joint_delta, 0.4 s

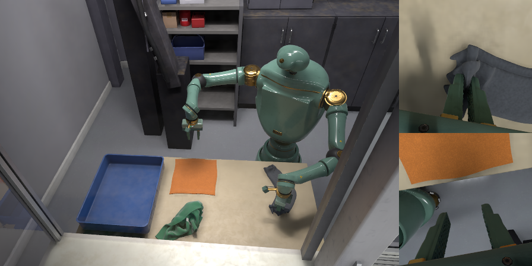R joints 89 58 -77 92 124 -117 -141, 518 -361 162, -1 0 -100, 54 -84 -1, 44. L joints 74 27 -68 66 100 -108 -9, 597 215 38, 1 -1 -100, -98 -20 -1, 8. Torso joints 296. Base. Camera 1465 401 1334, -58 -44 -68, -57 82 -4

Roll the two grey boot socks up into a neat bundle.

R500500500500499500500500 L557573448737626414886501 B500500500
